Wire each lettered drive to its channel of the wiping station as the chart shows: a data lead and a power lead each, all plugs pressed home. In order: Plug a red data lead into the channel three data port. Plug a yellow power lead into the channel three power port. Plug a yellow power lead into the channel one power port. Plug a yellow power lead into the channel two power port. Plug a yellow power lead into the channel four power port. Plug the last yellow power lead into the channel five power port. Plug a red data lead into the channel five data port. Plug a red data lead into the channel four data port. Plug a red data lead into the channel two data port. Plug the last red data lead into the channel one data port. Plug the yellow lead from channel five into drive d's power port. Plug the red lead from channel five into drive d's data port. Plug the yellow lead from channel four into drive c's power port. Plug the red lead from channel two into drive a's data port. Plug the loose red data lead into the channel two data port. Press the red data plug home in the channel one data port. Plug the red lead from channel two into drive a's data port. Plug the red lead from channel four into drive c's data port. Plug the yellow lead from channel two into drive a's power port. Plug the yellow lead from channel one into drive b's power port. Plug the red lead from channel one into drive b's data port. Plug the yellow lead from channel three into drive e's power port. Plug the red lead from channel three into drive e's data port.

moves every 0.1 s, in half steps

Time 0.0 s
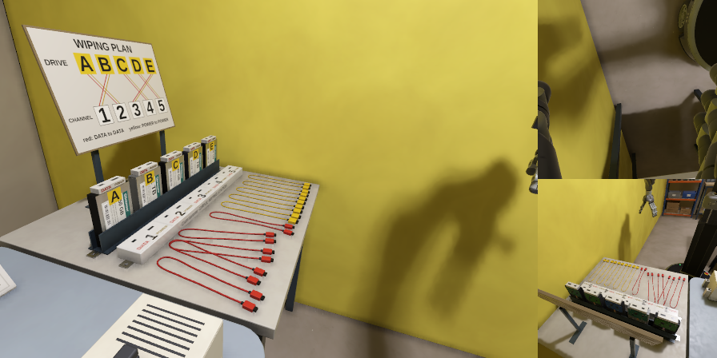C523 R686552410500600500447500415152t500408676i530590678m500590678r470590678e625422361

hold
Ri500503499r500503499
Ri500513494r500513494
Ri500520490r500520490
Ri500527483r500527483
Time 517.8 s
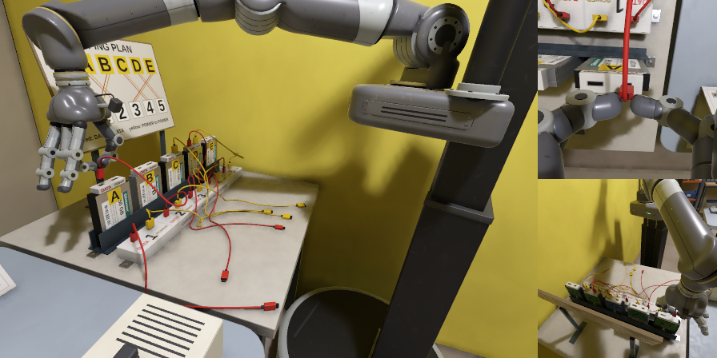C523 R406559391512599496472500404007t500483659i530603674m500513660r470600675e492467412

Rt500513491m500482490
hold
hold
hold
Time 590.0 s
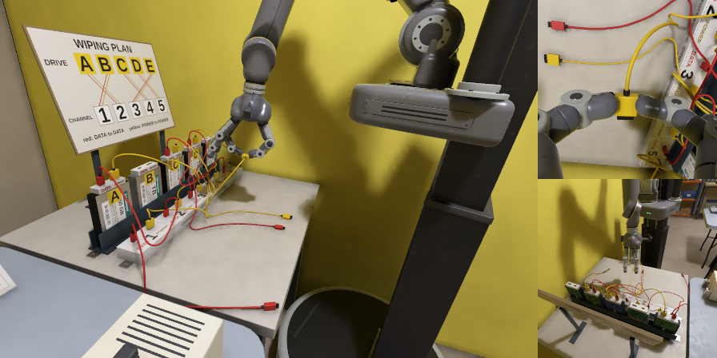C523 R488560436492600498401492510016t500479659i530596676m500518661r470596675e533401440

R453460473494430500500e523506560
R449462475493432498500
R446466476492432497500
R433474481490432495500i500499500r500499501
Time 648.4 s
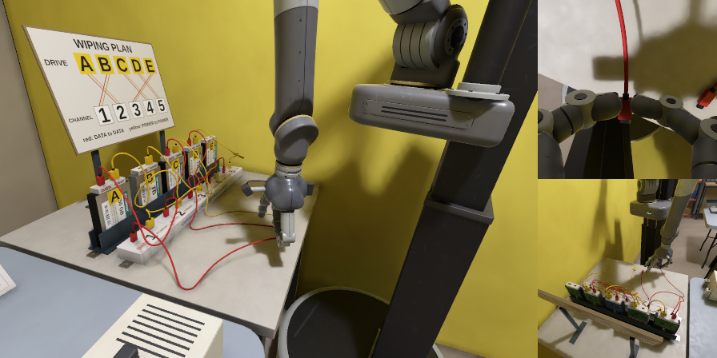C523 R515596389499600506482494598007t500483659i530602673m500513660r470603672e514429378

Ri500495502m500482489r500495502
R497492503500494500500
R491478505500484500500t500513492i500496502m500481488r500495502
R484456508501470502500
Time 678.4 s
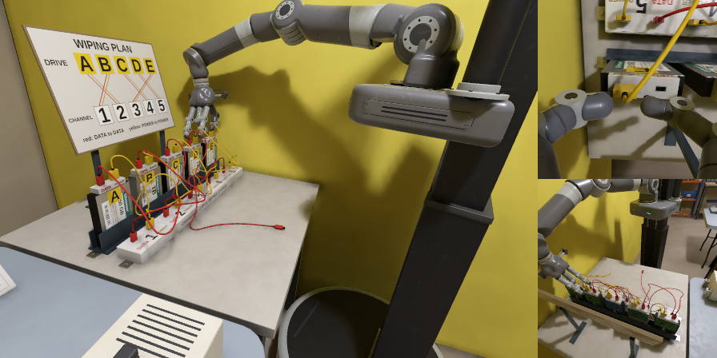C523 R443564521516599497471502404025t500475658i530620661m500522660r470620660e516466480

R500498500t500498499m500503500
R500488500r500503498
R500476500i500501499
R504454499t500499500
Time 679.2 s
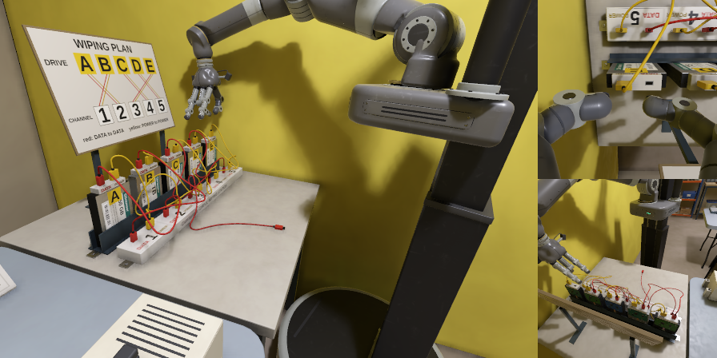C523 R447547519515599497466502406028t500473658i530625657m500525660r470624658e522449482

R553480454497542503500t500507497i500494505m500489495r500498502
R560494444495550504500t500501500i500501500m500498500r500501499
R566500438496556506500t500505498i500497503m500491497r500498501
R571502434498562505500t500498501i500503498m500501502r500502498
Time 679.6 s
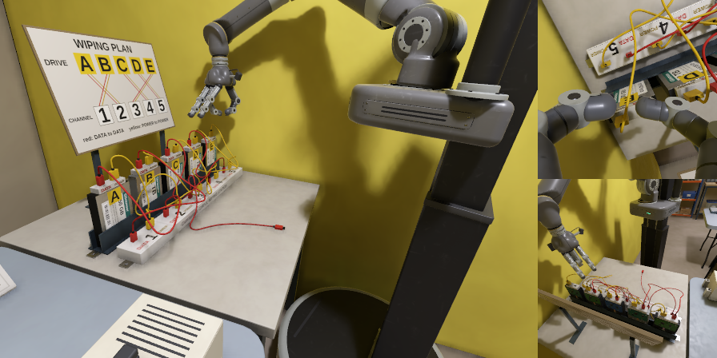C523 R462545505508599491430499429015t500478656i530622659m500516657r470620661e536431484

R577500427498566507500t500499501m500503502r500504496
R579502422500570506500r500503497e569420479
R579504422500570506500r500505496
R574510420500570504500
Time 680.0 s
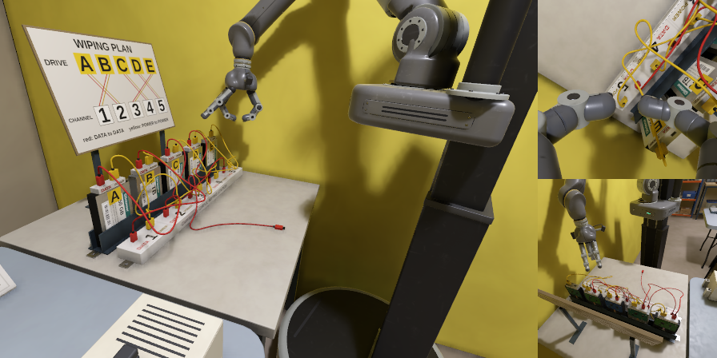C523 R479546488497600491403495475020t500477657i530625657m500520660r470621660e551413479

R567516418501572504500
R557524415503570501500
R547530417503566501500r500502498
R539534418502564499500
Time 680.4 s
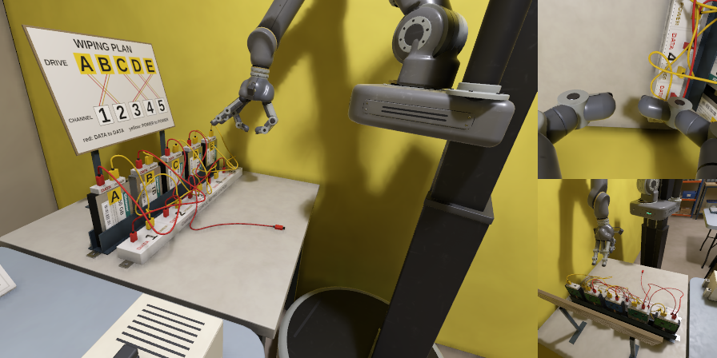C523 R490552470491600496404493528021t500477657i530625657m500520660r470623658e551401465

R530536424502558499500
R523536431502552499500
R520534436501548497500
R519534439501548497500
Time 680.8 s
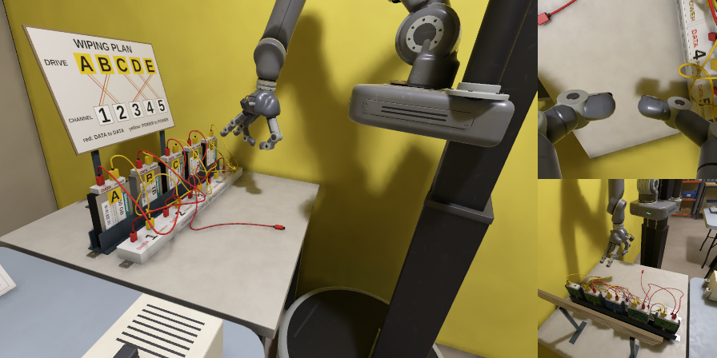C523 R496560455492600501423493564021t500476658i530625657m500520660r470623659e541399450

R520534441501546497500
R520534441501544497500
R522540440502548499500
R525546439502550499500
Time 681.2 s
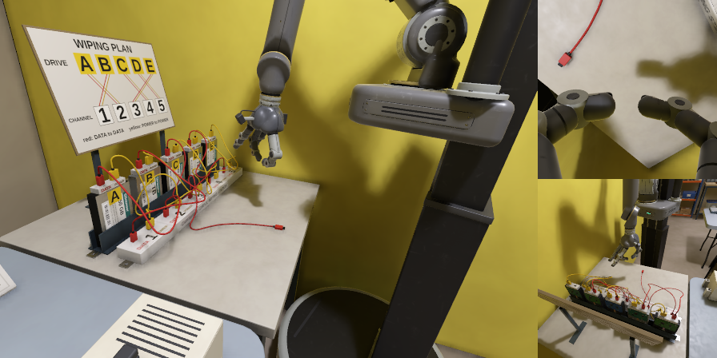C523 R501568441494600504452494588021t500476658i530625657m500520660r470623659e529403434

R528554440501554497500
R534570439501560497500
R539582440501562497500
R541586445499560498500
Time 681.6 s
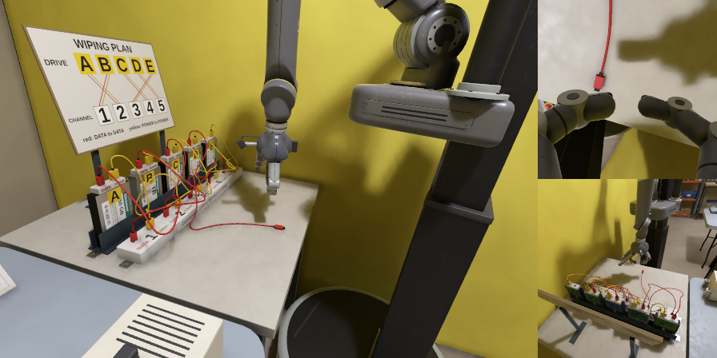C523 R507582430499600506491494599021t500476658i530625657m500520660r470623659e514415419

R536578456499552498500e444576477
R527554470500536500500
R516530481498522501500
R507512491r500503497
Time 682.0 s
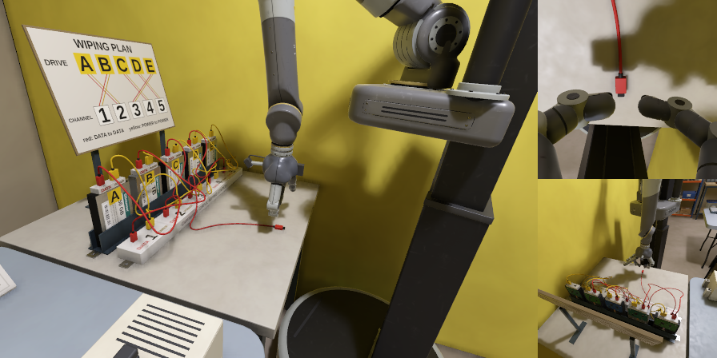C523 R514595422501600506522494597021t500476658i530625657m500520660r470623659e505428416

hold
R500500500
hold
R500502500
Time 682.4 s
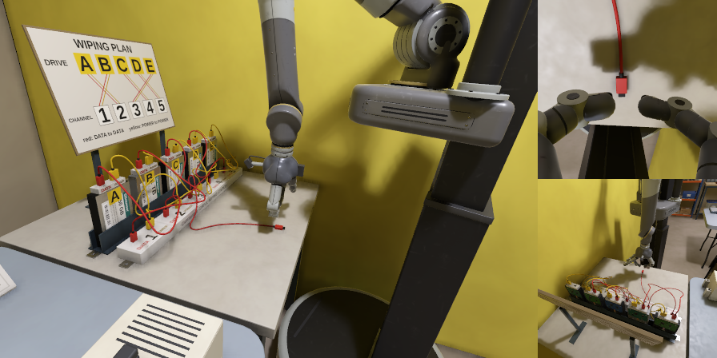C523 R514596422501600506522494597021t500476658i530625657m500520660r470622659e505428416

R500510500
R499522498500498500500
R499536498500494500500
R501548497500494500500
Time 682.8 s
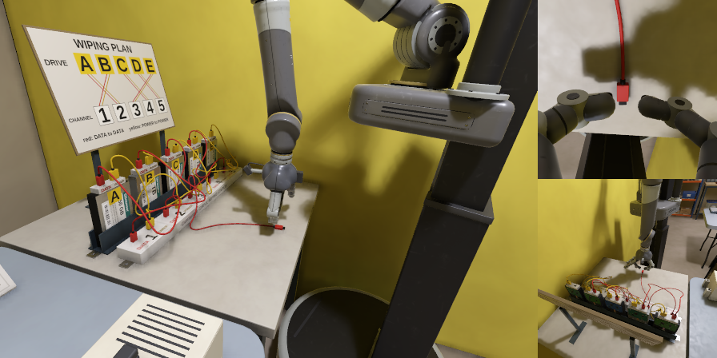C523 R514602422501600506519494598021t500476658i530625657m500520660r470622659e502433417

R501550497500496500500
R501540497501496502500
R500524500
R500512500
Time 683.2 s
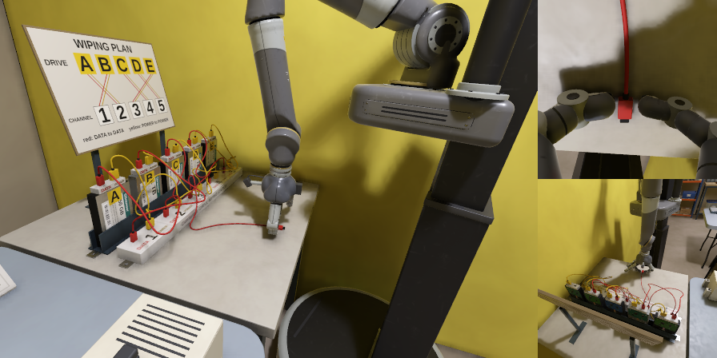C523 R514610421501600506517494598021t500476658i530625657m500520660r470622659e498443417

R500504500500500500500
hold
hold
R503496501
R503494501498500501500t500504500m500496500r500502498
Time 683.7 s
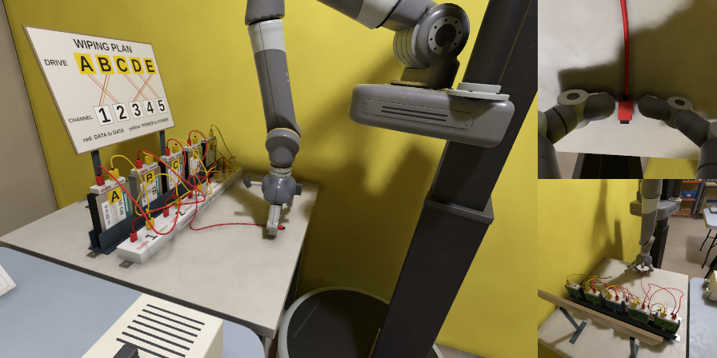C523 R514610421501600506517494598021t500476658i530625657m500520660r470622659e498443417

Rt500505500
Rm500495500
Rt500504500m500495500r500503497
Rt500503500m500495500
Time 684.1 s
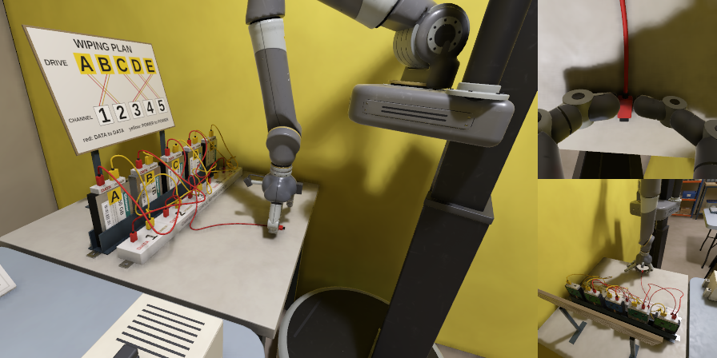C523 R514609421500600505517495598011t500481658i530625657m500515660r470621660e498443418

Rt500503500m500495500
Rt500504500m500495500
Rt500501499m500496498r500503497
Rt500506496i500496503m500489493r500500499
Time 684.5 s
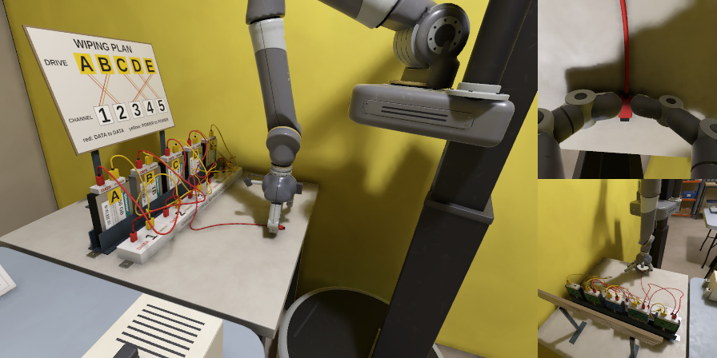C523 R514609421500600505517495598007t500482659i530625657m500513661r470620661e498442418

Rt500510493i500492506m500483488r500496503
R500498500i500493506m500482488r500494505
R500488500t500513492i500492506m500481488r500495504
R502474499i500492506r500496503
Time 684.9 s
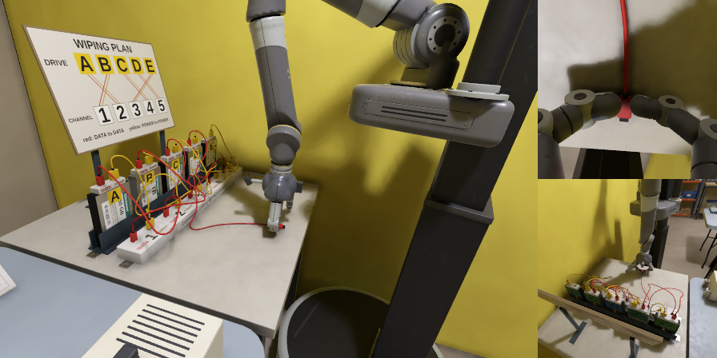C523 R514608421500600505517495598007t500482659i530617664m500512660r470612667e499441418

R502456499i500492506
R500444500i500492505r500497502
R501450502i500492505
R501468502i500493504m500481489
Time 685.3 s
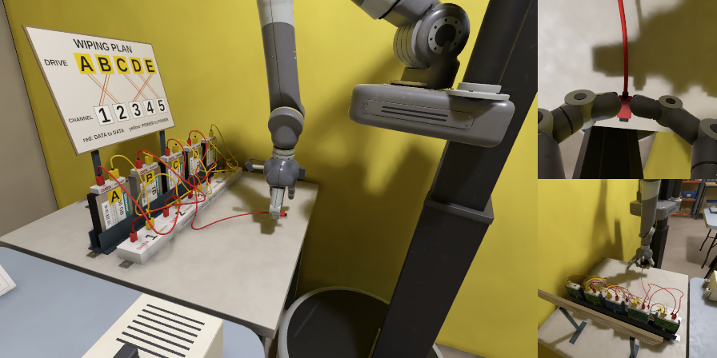C523 R514597421500600505517495598007t500482659i530606671m500512660r470609670e504430417

R498486501i500493504r500499501
R500496500499500498500
hold
Ri500497501
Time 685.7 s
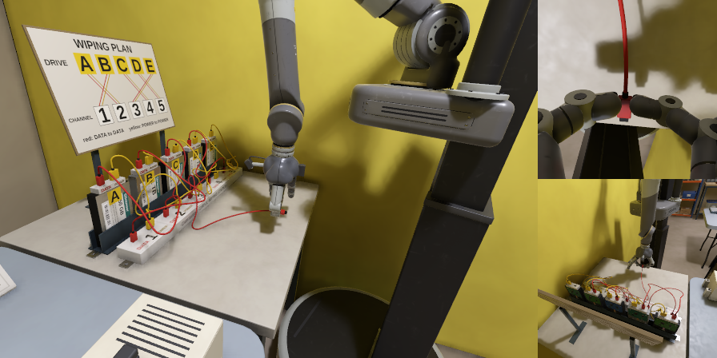C523 R514596421501600505517495598007t500482659i530600675m500512660r470606671e505428417

R498498501500498500500
R494486507500490500500i500497501
R489470517501478502500i500497501
R483448533501458502500
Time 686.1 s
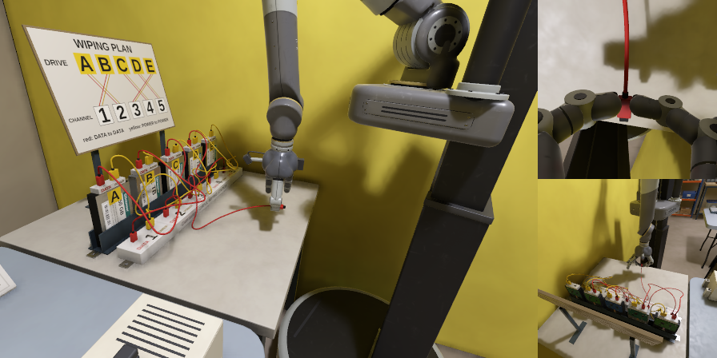C523 R512591424500600505504495600007t500482659i530595676m500512660r470606672e507424418

R474426544501442504500
R470416550501434504500
R471416552501430502500
R474428553501432502500
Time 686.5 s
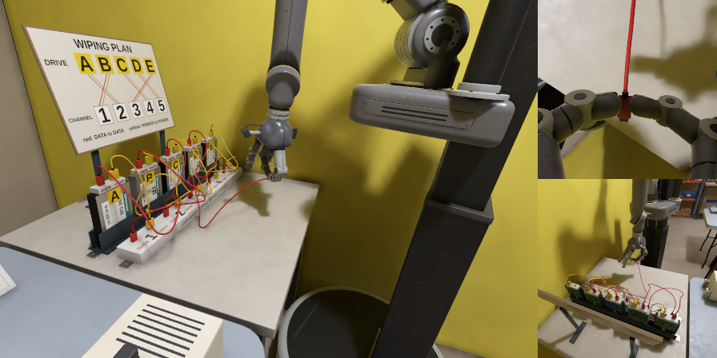C523 R506572435494600504454493589007t500482659i530595676m500512660r470606672e521408425

R475438553501436502500
R478448549499442503500
R480458548498446501500e560476577
R481462550498446501500e556484573
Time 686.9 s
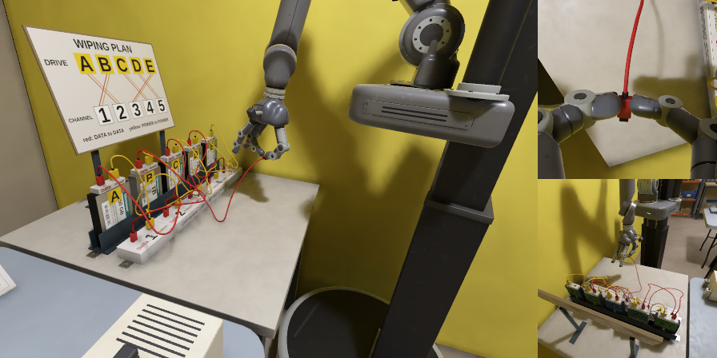C523 R501563445491600501423493563007t500482659i530595676m500512660r470606672e536399440

R482462548496444501500e554488567
R480462548496444501500e551490560
R481462550496444500500e548498557
R479462551496440500500
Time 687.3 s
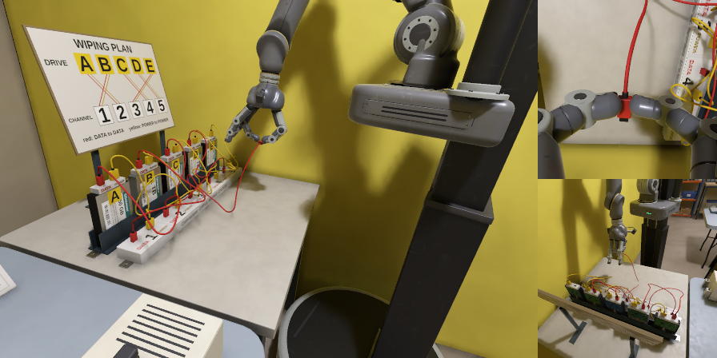C523 R497553457492600494402493519007t500482659i530595676m500512660r470606672e547397453

R478466554496438500500
R472472560496434500500
R463480566495432498500
R456490573494430496500
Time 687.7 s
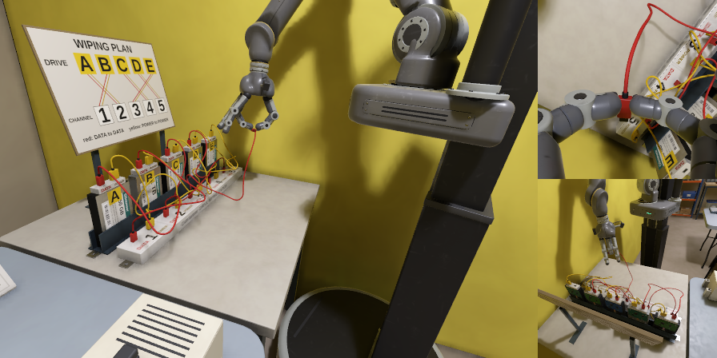C523 R491547469497599489404494474007t500482659i530595676m500512660r470606672e554401467

R450498575493428494500
R450502575495430493500
R449502573497430493500
R449502573497428493500
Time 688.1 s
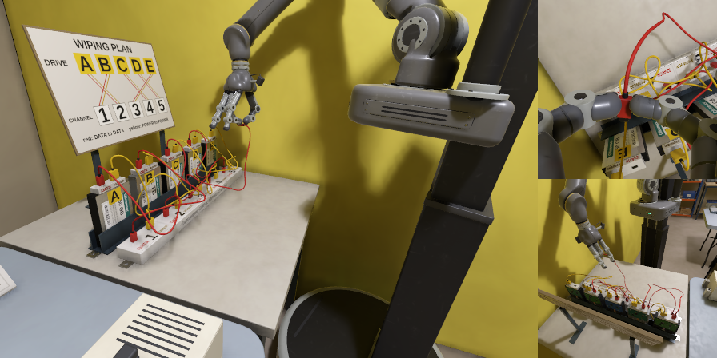C523 R480547486509599486431496428007t500482659i530595676m500512660r470606672e548415480

R448504572499430492500
R450510569502434493500
R449518561502442493500
R447530551502454493500
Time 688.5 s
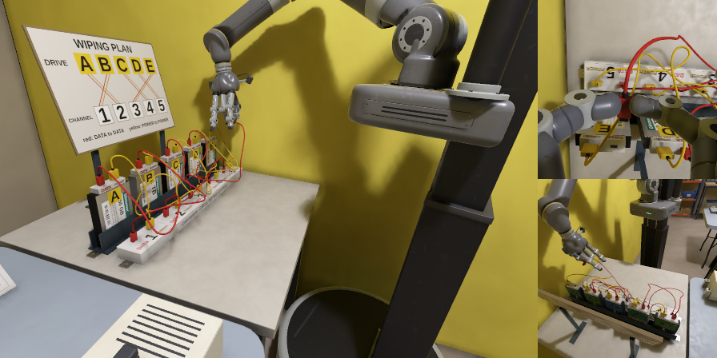C523 R468550503522597492478497402007t500482659i530595676m500512660r470606672e536430484

R445544541502466493500
R446556532502478493500
R451564523502486495500
R466568513
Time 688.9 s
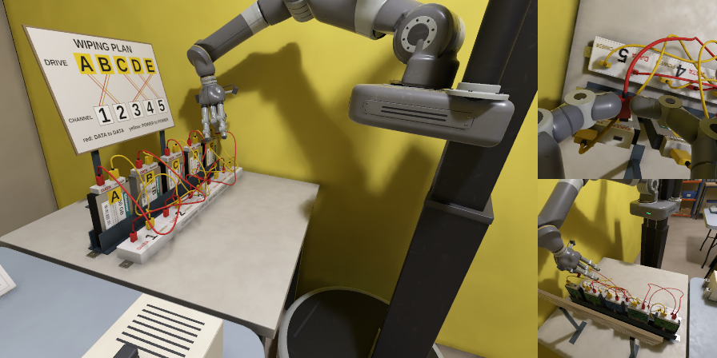C523 R457562509528596496494497400007t500482659i530595676m500512660r470606672e522449482

R480560508503496501500
R480538508502498506500
R477514507501498514500
R483496507502498532500
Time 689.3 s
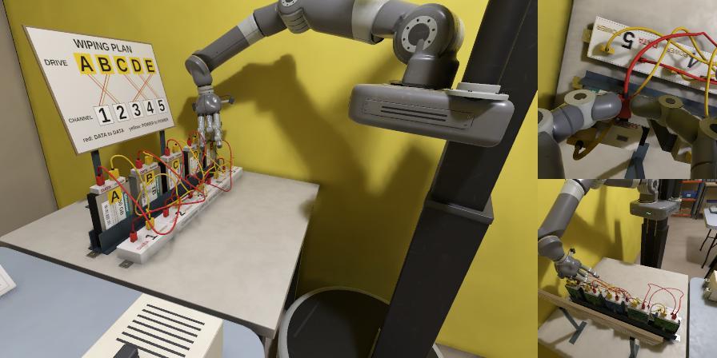C523 R453570511523597496495497400007t500482659i530595676m500512660r470606672e519458482

R490484508501498547500e588430560
R490476506498498555500
R489478504498500555500
R490476502497500548500t500514492m500480488
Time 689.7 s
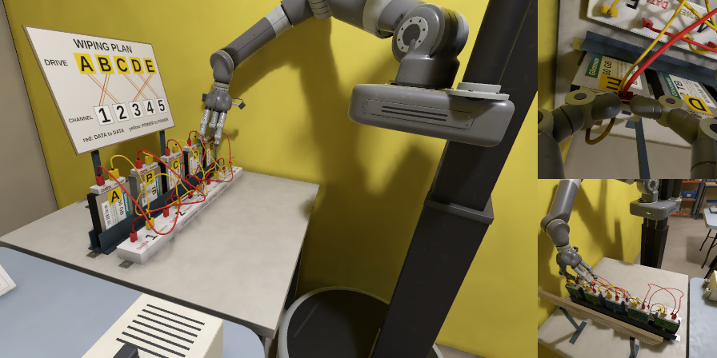C523 R450566512483598496498496400007t500482659i530595676m500512660r470606672e539444494

R493472498497500536500
R496466500498502516500
R496458500499504498500
R491450499499508481500
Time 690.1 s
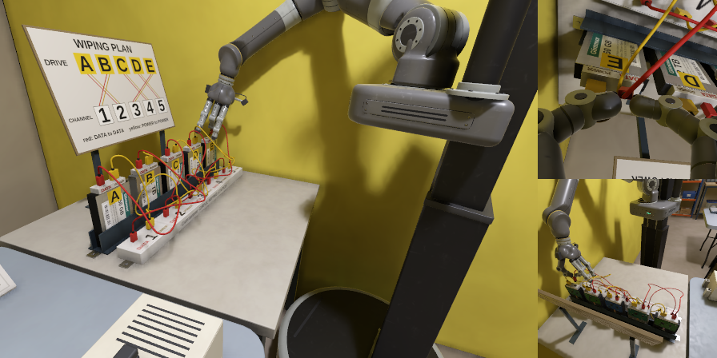C523 R449558512476597496496495400007t500482660i530595676m500512660r470605672e547438496

R485448499499514470500
R476466499497520465500
R471484498498526462500
R473504496500524466500
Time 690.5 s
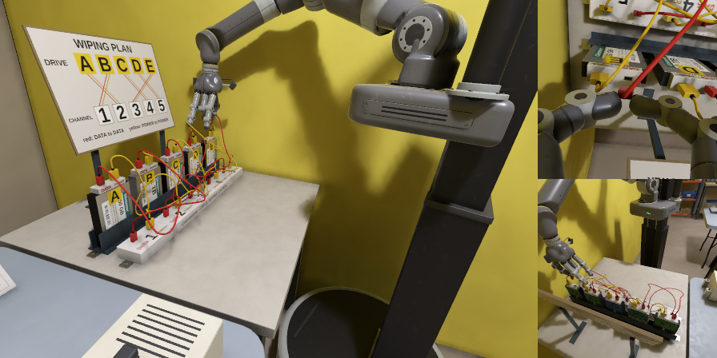C523 R444551513501600497479497402007t500482660i530595676m500512660r470605672e532441487

R479526495499518475500
R489538498500510483500
R496534500501504491500
R499522498
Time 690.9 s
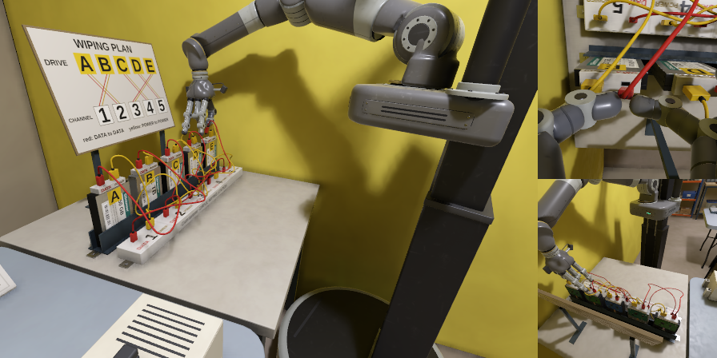C523 R442558512511599496472499404007t500482660i530595676m500512660r470606671e520453481

R501510502502502499500
hold
R500504500
hold
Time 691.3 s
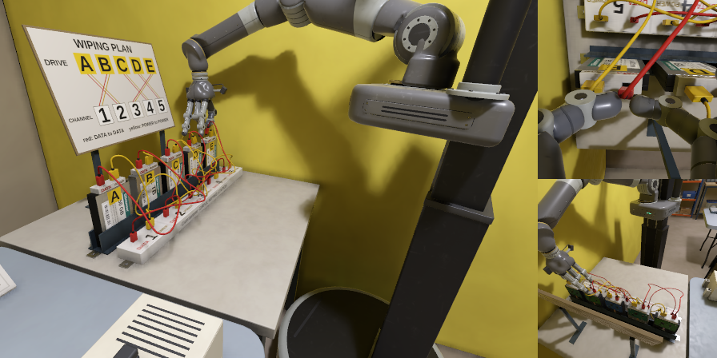C523 R442559512511599497472500404007t500482660i530595676m500512660r470606671e519453481

hold
R497512499507502484500
R495520498513506472500
R492520495510504477500
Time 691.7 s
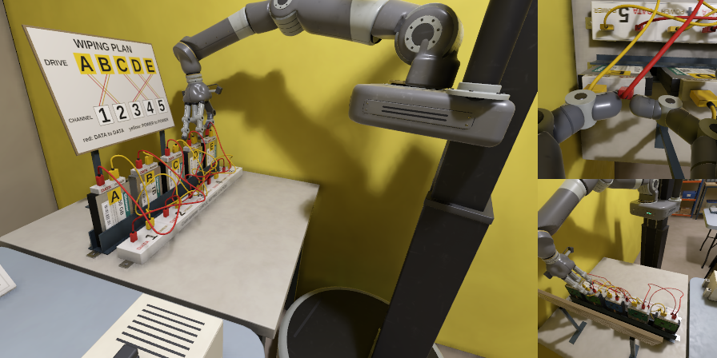C523 R441560512523597501470509405007t500482660i530595676m500512660r470607671e513460475

R495516498505502490500
hold
hold
hold
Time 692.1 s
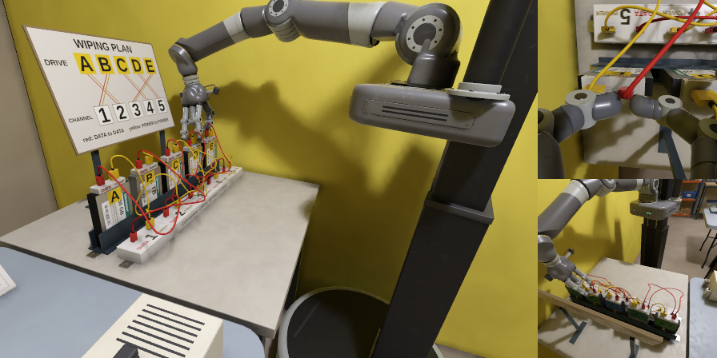C523 R441561512526597503469511406007t500482660i530595676m500512660r470607671e510465472

hold
R503508501
hold
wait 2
R503510503
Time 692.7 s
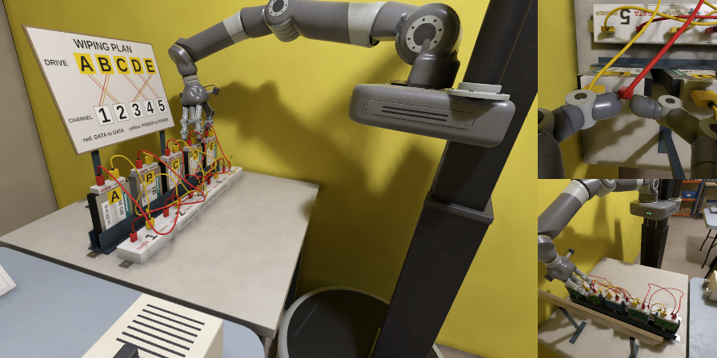C523 R441561511526597503469511406007t500482660i530595676m500512660r470607671e510465472

hold
R503510503
hold
hold
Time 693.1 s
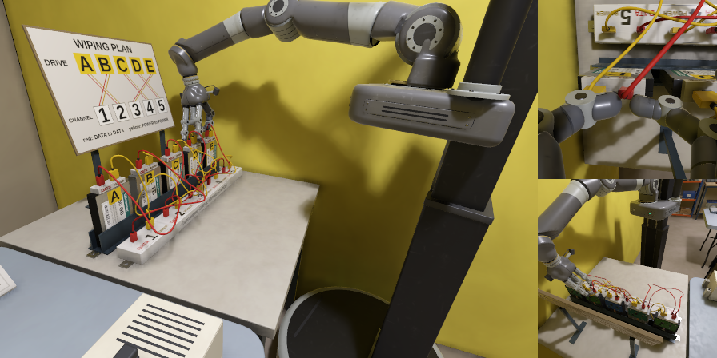C523 R441561512526597503469511406007t500482660i530595676m500512660r470607671e510465472

hold
R501510502
R499512503
R499514503
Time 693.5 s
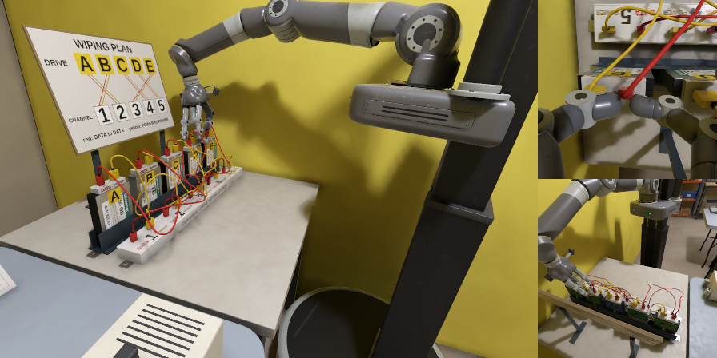C523 R441562512526597503469511406007t500482660i530595676m500512660r470607671e509466472

R501516502
R501516502
R501516502
R501518502
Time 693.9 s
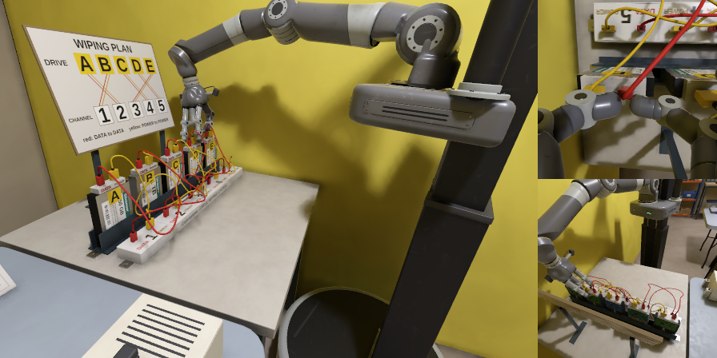C523 R441562512526597503469511406007t500482660i530595676m500512660r470607671e509467472

R500522500
R500524500497498499500
R502528499
R503530497
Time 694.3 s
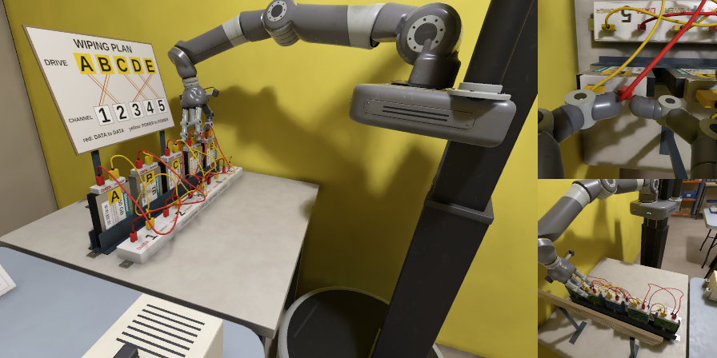C523 R441563512526597503469512406007t500482660i530595676m500512659r470607671e509468471

R503532497
R503532497
hold
hold
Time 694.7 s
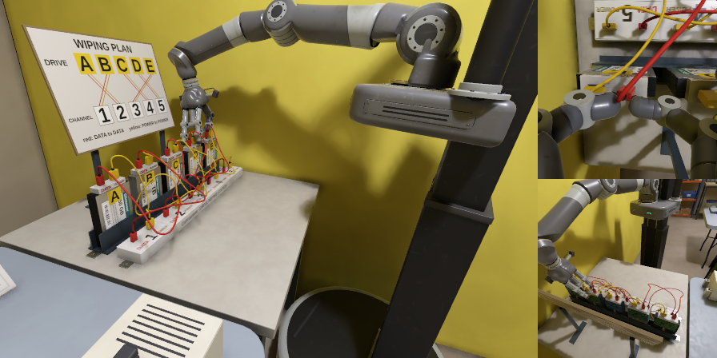C523 R440564512526597504469512406007t500481659i530595676m500511659r470607671e509468471

hold
hold
R504522494t500517490m500478488r500502499
R502518495t500521487m500473483
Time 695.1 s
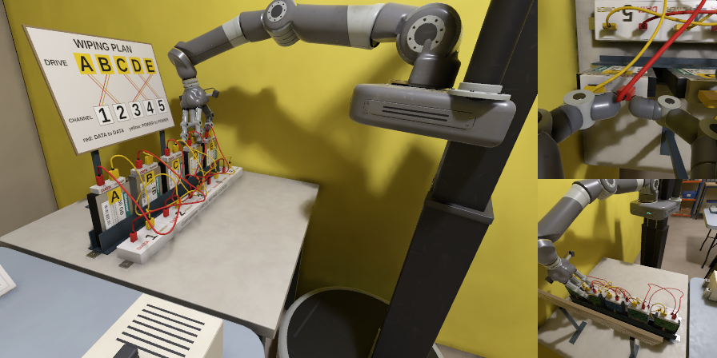C523 R441564512526597504470512406007t500481659i530595676m500511659r470607671e509468471

R502516493t500522486m500472481
R500516489
R502520489
R502526489r500499500
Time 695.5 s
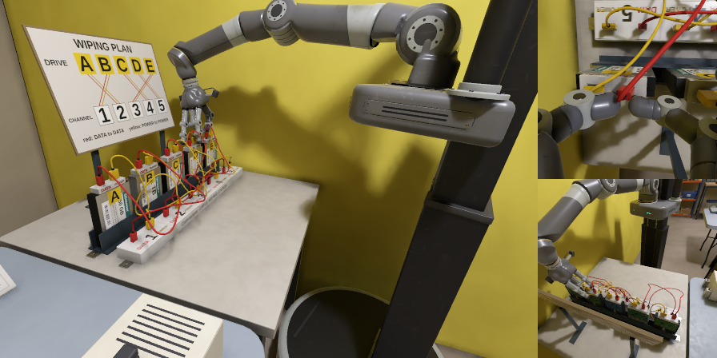C523 R440564512526597504470512406007t500481659i530595676m500511659r470609670e509468471

R502530489
R502532489r500498501
Rr500494503
hold
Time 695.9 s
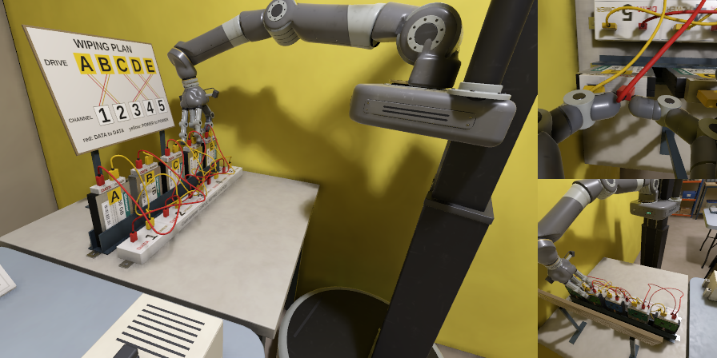C523 R440564512525597505470512406007t500481659i530595676m500511659r470607670e509468471

Rr500494503
R502532489r500494503
Rr500494503
R502528489
